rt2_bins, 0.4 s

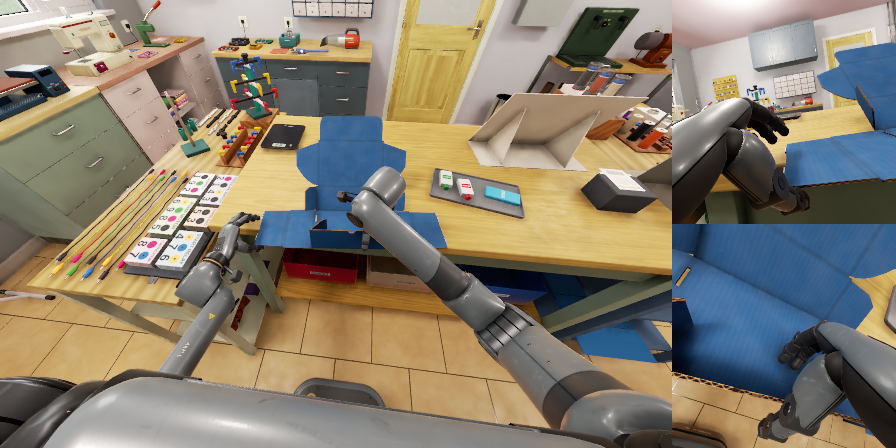R 523 -39 31, -34 8 -94, 92 -18 -35, 70, tips 16 -1 123, 27 84 124, 6 87 124, -16 85 121. L 513 299 15, 68 -38 -63, -74 -30 -61, 73, tips 17 -2 124, 28 -91 125, 6 -91 124, -17 -91 121. Base. Head 7 50. Camera 121 9 562, 64 7 -77, 11 -99 0

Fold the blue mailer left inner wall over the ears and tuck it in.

0 127 128 126 129 123 128 62 128 128 128 128 128 128 128 128 128 128 128 128 139 122 152 128 128 131 62 128 128 128 128 128 128 128 128 128 128 128 128 128 128 128 128 128
